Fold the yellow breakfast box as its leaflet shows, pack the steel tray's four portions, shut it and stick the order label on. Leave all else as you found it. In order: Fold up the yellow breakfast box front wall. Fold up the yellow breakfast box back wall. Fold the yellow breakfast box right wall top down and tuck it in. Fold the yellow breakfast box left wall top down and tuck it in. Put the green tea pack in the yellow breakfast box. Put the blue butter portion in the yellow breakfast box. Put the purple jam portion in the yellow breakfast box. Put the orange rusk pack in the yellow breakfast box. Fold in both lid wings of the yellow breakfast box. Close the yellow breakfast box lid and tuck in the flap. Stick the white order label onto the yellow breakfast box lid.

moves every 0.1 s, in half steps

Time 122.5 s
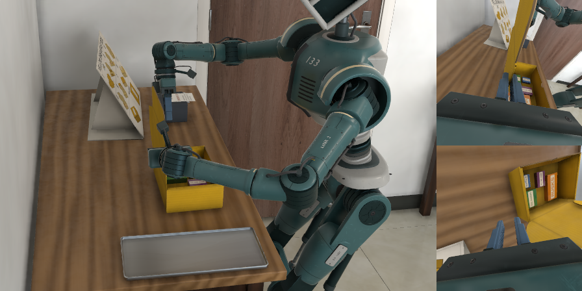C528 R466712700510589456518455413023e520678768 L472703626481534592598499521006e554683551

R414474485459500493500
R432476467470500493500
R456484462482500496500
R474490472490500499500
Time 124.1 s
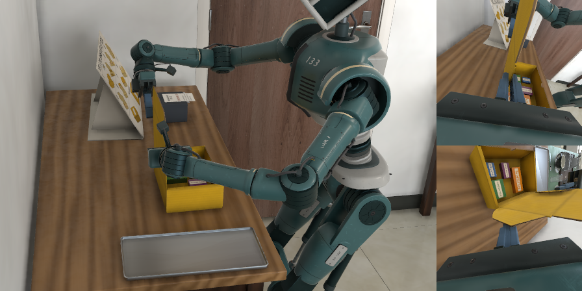C528 R457704683515574435517433428000e512680756 L472703626482534592598499520006e554683551

R565500477
R552500461
R535500462
R522500472
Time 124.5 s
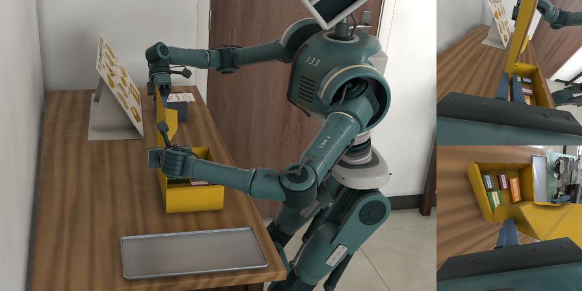C528 R468704678515574435517433428000e516683760 L473703626483534593598499518006e553683551

R515502484 L499502501499494507500
R517506494 L506502503497494514500
R520512500 L514504506495492523500
R524518501 L518506507493492527500
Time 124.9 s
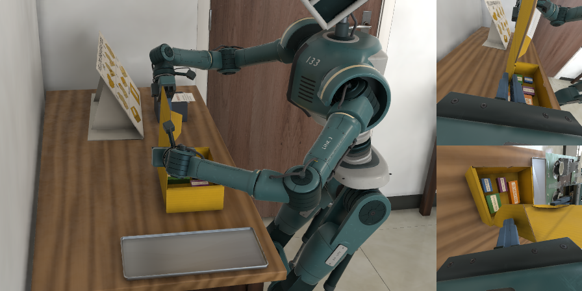C528 R472705676515574435517433428000e517684761 L475703626480534592598509519006e557683549

R525522503 L523508508493494533500
R525526503 L526512508490496535500
R523528503 L527516510490496538500
R523528503 L527518510490496538500
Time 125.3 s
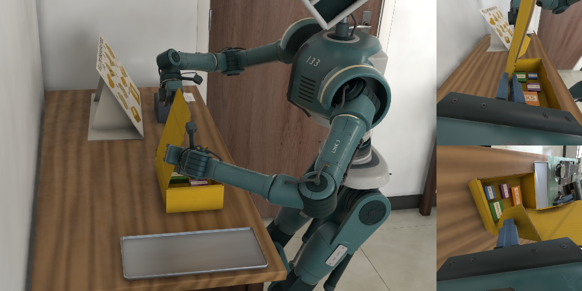C528 R477709677515574435517433428000e521686765 L481704628470532590592534519006e565685545

R520530503 L526522508490496538500
R517532503 L524524510490498535500
R514532503 L523524508492498534500
R513532501 L520526508492498531500
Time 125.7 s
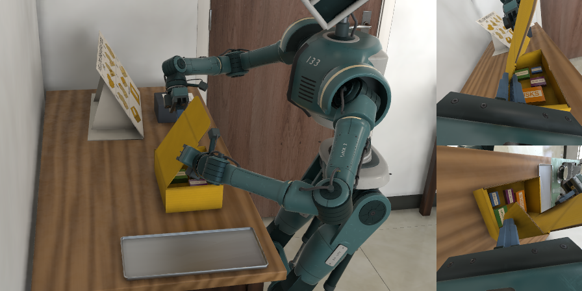C528 R481715678516574435517433428000e524688767 L487708629461529587579559516006e573688544

R510530501 L517526506492498528500
R508528500 L514524506493498527500
R506522500 L510522504494498520500
R501514501 L506516503496500513500
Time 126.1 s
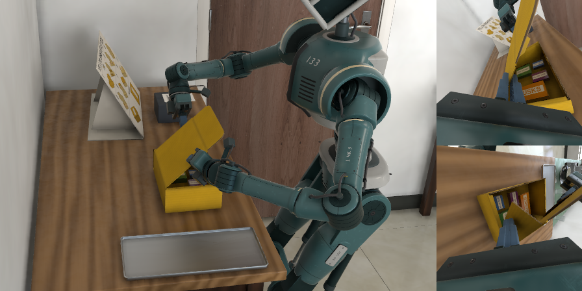C528 R483720679516574435517433428000e526690768 L491712630455524586565575513006e579692544

R500498511 L503512503
R500480523
R502452535501500504500 L499508501500500500500
R503434540504500510500
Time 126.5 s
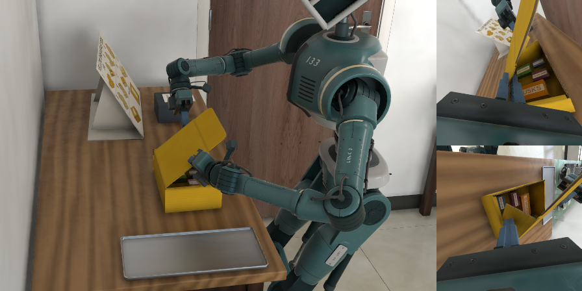C528 R484716683515575435518433427000e528688772 L491712631454523586562577512006e580693544

R512420525513502524500
R518410504520506539500
R521406490522508547500
R522410480522506547500
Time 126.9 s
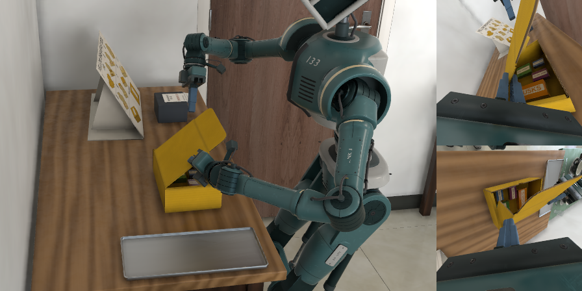C528 R487699686496582443529447420000e527678777 L491712631454523586562577512006e580693544

R524436450516504532500
R528464421510502518500e434486433
R528488404e434494416 L500506500500498497500
R526500399500500503500
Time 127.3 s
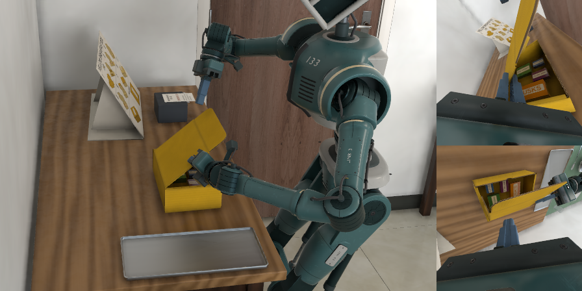C528 R494687671477585453536463415000e515674764 L491712631454523586562577513006e580693544

R526504397
R528504398
R525504406
R521504422
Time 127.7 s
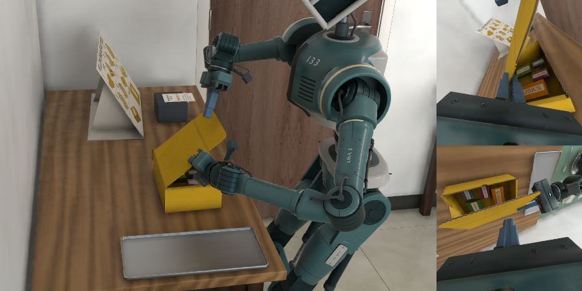C528 R500688649476585453536463415000e506675743 L491712631454523585562577513006e580693544

R514504446
R510502467
R504500484
hold
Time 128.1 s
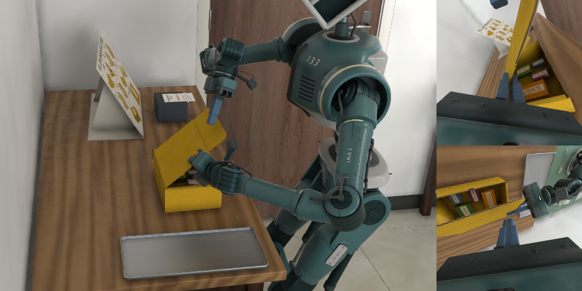C528 R502688641476585453536462415000e504675734 L491712631454523585562577513006e580693544

hold
hold
R507508499
R516516498500502500500
R517518497
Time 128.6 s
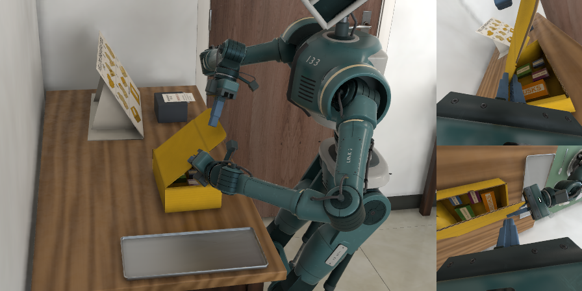C528 R504690641476585452536462415000e504676734 L491712631454523585562577513006e580693544

R516518498
R520524503 L501506499500500500500
R527534507 L501508499499500501500
R527544507 L503510500499500504500
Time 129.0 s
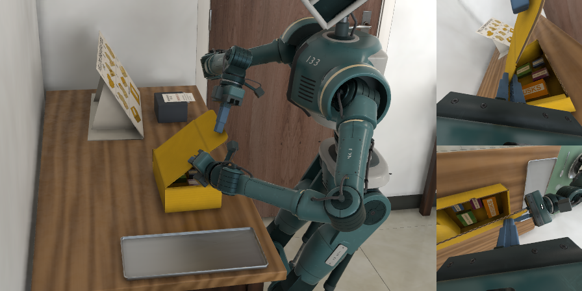C528 R508695641475585453536462415000e505679734 L491713631453523585561578512006e581693545

R525554505 L503510500500500506500
R520560503 L503508500499498507500
R511568503 L503508500500498508500
R503568500e517528517 L503508500501498510500
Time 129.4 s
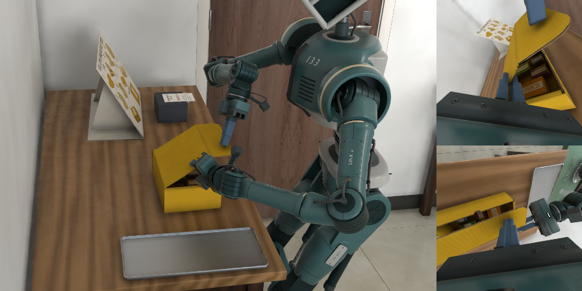C528 R512705642475584452536462415000e509686737 L492715631452522585556582510006e583695545

R493566499e516524515 L504508501501500510500
R486556497e513520513 L503508503500500508500
R477550497 L504506504500500506500
R472544495 L504504504500500506500
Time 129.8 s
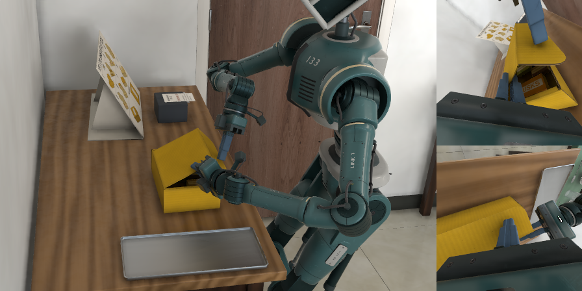C528 R511717642475584452536462415000e511690740 L493717631450519584548588508006e586698547

R470538493 L504504504501500504500
R472522495 L506504503
R476508496 L506506503501502499500e500498497
hold
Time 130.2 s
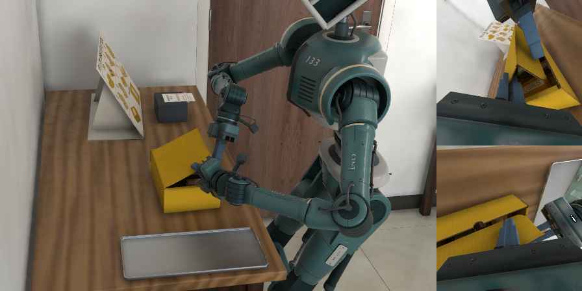C528 R506723641476585453536462415000e512692740 L493717631448517584544589509006e586699548

hold
hold
L507510501499502501500
L509514503499502507500
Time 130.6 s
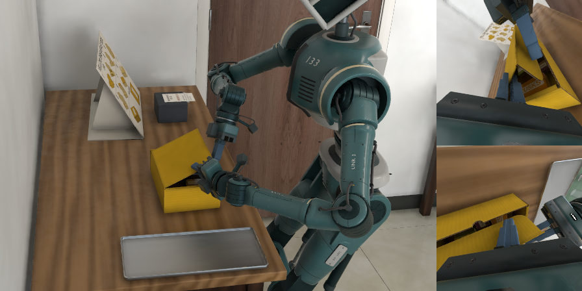C528 R505723640476585453536462415000e512692740 L493718631448516584541591508006e587700548

L509518503497502511500
R497500500 L510518501496502513500
R501502501 L510520501496502513500
R506506503 L509520503496502510500
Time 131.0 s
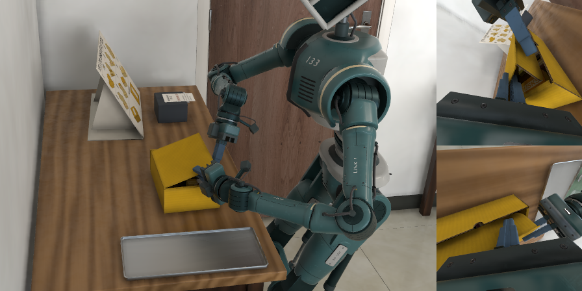C528 R506724641476585453536462415000e512692740 L494721631446513583531595506006e590704551

R513514507500500500500
R516516515500498500500
R502482524506498494500
R486440531511500489500
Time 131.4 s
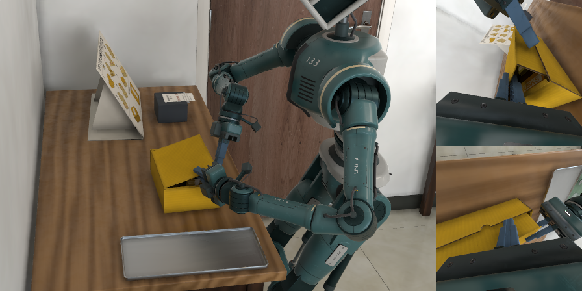C528 R508724644478586454536463414000e513692743 L494721632446512583530595505006e591705552

R466414534515502484500
R452422534517504483500
R439466527518504484500e479454490
R435514520520504489500e487474487
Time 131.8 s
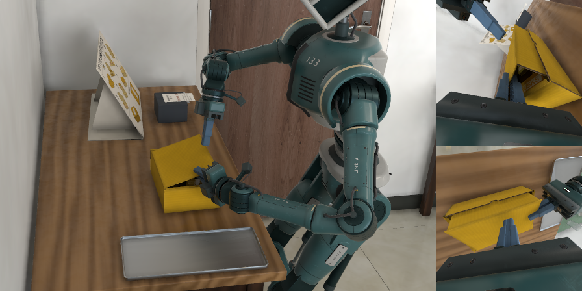C528 R497711651489594467529471409000e508681742 L494721632446512583530595505006e591705552

R458536512514502494500
R489532506
R501520501
hold
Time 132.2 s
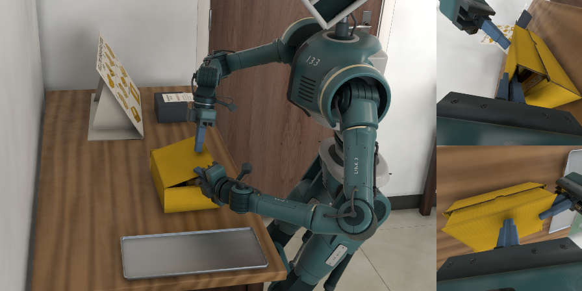C528 R494716652490595471528475408000e508681741 L494721632446512583530595505006e591705552

R500500500500500500500
hold
L500500500500500500500
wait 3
L500500500500500500516
hold
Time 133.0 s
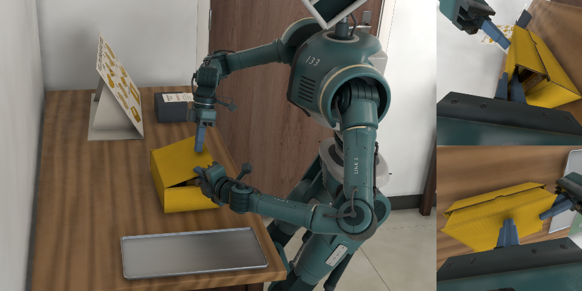C528 R494716652490595471528475408000e508681741 L494721632446512583530595505013e591705552

hold
hold
hold
hold
L500500500
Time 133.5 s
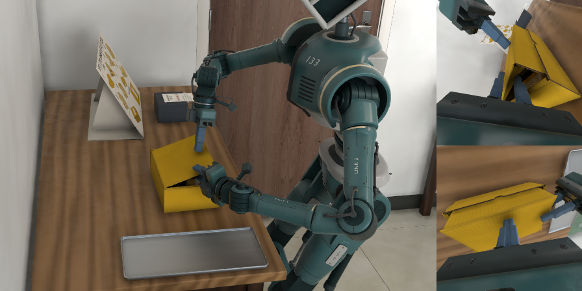C528 R494716652490595471528475408000e508681741 L495721632446512583530595505022e591705552

L508502491500502497500
L518502479
L525498463e541498498
L532494453e554500500
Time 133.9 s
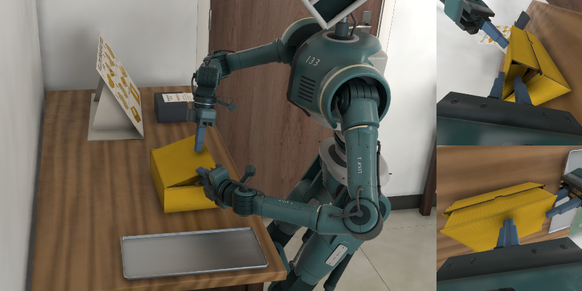C528 R494716652490595471528475408000e508681741 L498721627447513584531595505022e595704551

L534492449e557500502
R500502500 L531492449e552502507
R503510500 L525494460e538500507
R506522500 L517498474e523496500
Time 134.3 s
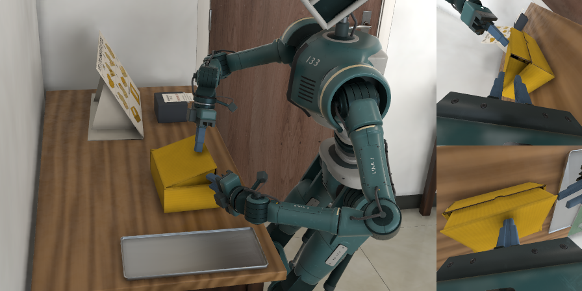C528 R494716652490595471528475408000e508681741 L504720617447513584531595505022e606704552

R507532501 L507498487
R507534501
R504532501 L500500500
R503530500
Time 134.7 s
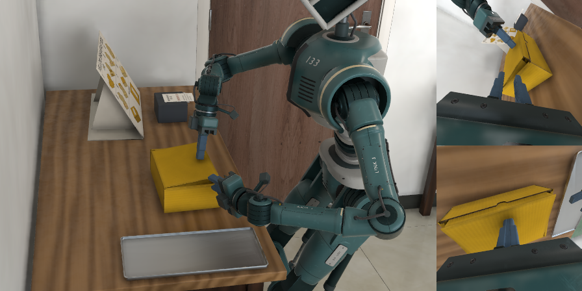C528 R495723653490595471529475408000e509685742 L506719615447513584531595505022e608703551

R503526500
R501520501
R500512500
R500506500
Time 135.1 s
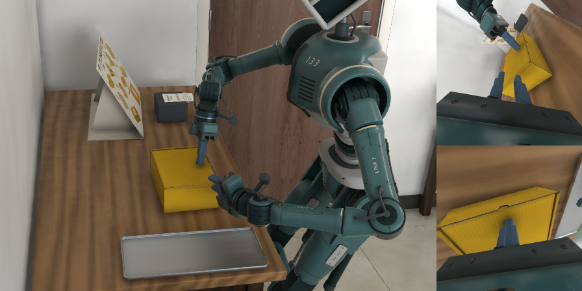C528 R496727653490595471528475408000e510687743 L506719615447513584531595505022e608703551

hold
hold
R500484500500500500538 L500482500
R500464503 L501460496497502500500
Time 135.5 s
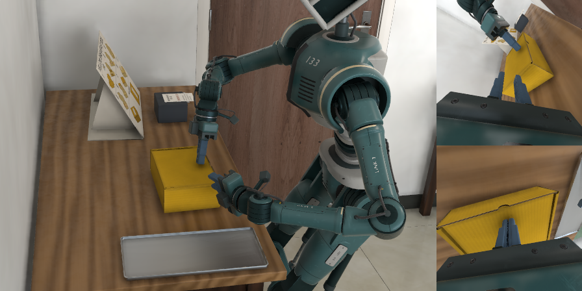C528 R496725653490595471528475408006e510686743 L506717615447513584531595505022e608703551

R493442516504492507500 L507444482486506497500
R485436533509480514500 L517442463472512495500
R472452557516466524500 L526462442453518490500
R462476578523456531500 L533488426442524488500
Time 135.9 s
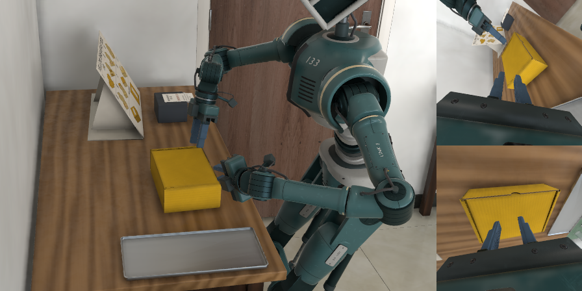C528 R491714662482595476548488413038e508679747 L510707605457538582535591476022e605683539

R457488587524450535500e515458568 L538500416435528486500e484368459
R457492587526448537500 L539502412435528486500e489396477
R458490585524450538500 L539502409435526486500
R458488585524450535500 L537500408435526486500
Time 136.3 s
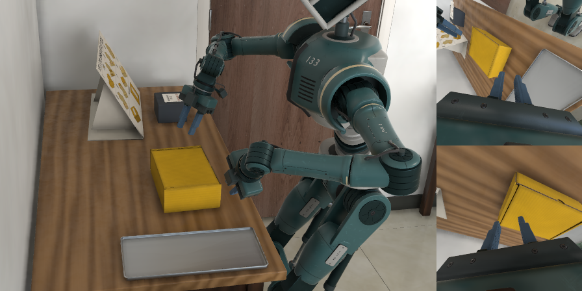C528 R482712681463591483576519438038e513671762 L518707586478577560534564431022e603661533

R458488585524448535500 L539498406433526485500
R458490582526448537500 L537496405433526485500
R458488582524450538500 L536494406435526486500
R460486581524450538500 L535494411440524486500
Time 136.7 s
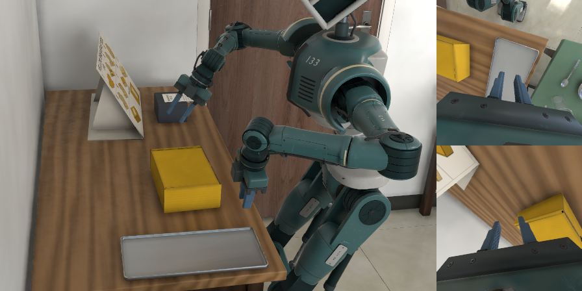C528 R472709699445581482583550475038e525666778 L526706567495598519522520405022e601651532

R460488581526448537500 L526494431455518489500
R461488579524448535500 L517496455470512493500
R462488575523452534500 L508500477484508496500
R468488567520458531500 L504502493
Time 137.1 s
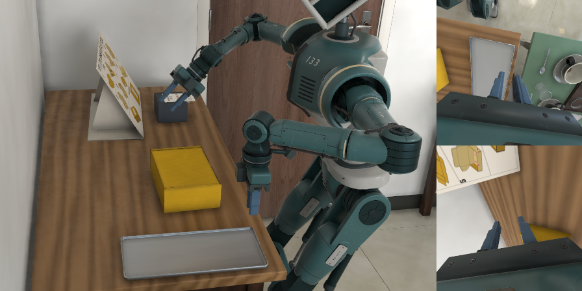C528 R464706716433569473568572514038e542661791 L529705558500600500515500401022e600648533

R476492547514468523500
R485496530510480515500
R493498513504490507500
L500500500
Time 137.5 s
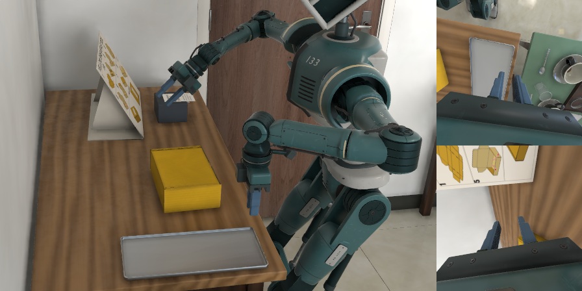C528 R461706722431564468558577527038e549659795 L530705558500600500515500401022e600648533

hold
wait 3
R499500499
hold
hold
